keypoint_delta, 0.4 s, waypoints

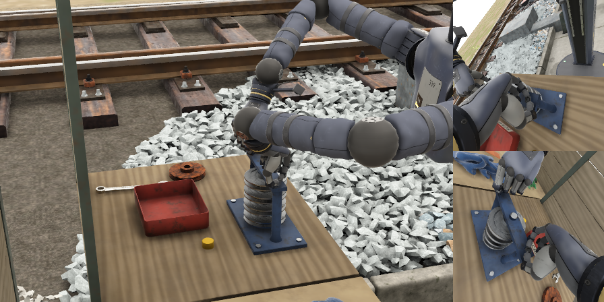R 67 763 1621, 0 100 -1, -55 0 -83, 5, tips 18 32 107, 22 59 108, 7 45 63, -10 43 56, -22 42 51. L 117 762 1439, 0 100 0, -54 0 -84, 5, tips 19 -32 107, 18 -59 108, 7 -45 62, -10 -43 56, -22 -42 51. Base. Camera 929, 0 42 91, 100 1 0

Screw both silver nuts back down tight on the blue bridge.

R503500499503500493495500514t502511494i499488493m500500500r500500500l500500500 L501499502496500510504500488t500489493i502512493m500500500r500500500l500500500 B500500500
